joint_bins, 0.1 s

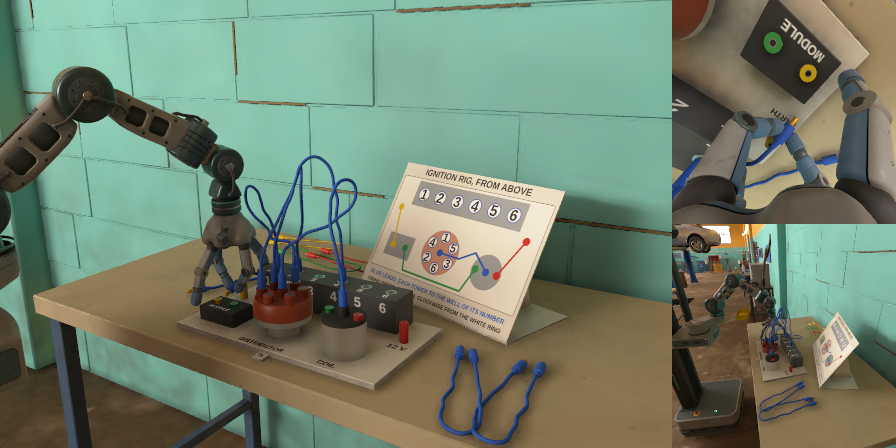R joints -42 61 41 88 -1 50 -109, 611 -37 39, 3 0 -100, 0 100 0, 9, tips 0 -13 156, 98 0 155, 0 14 156, -98 0 155. Torso joints 575. Base. Camera -203 -1076 529, 71 65 -27, 67 -74 -2

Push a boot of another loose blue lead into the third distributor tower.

128 128 128 127 128 128 128 0 128 128 128 128 128 128 128 128 128 128 128 128 128 128 128 128
